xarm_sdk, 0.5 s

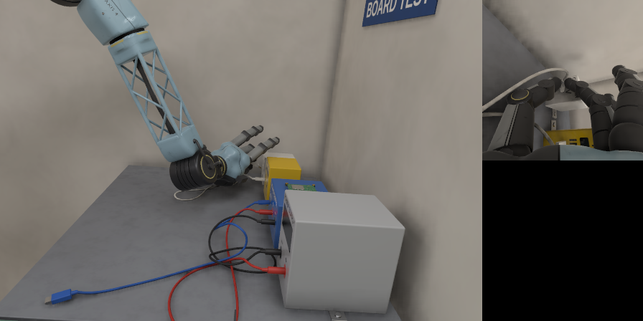R 1019 86 63, 88 45 -16, 31 -30 90, 3, tips 0 -14 176, 30 95 176, 0 12 178, -30 95 176. Camera 413 -744 378, 55 79 -29, 83 -55 7
arm.set_servo_cartesian([1019.4, 85.7, 63.3, 99.8, -23.6, 112.9])
arm.set_gripper_position(19)
arm.move_thumb(0.0, -14.3, 176.1)
arm.move_index(30.3, 95.0, 176.2)
arm.move_middle(0.0, 12.3, 178.4)
arm.move_ring(-30.3, 95.1, 175.9)

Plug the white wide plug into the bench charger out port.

arm.set_servo_cartesian([1025.0, 85.3, 61.2, 99.8, -23.5, 112.9])
arm.set_gripper_position(0)
arm.move_thumb(0.0, -6.5, 173.1)
arm.move_index(30.3, 95.3, 176.2)
arm.move_middle(0.0, 0.5, 173.5)
arm.move_ring(-30.3, 95.2, 175.8)
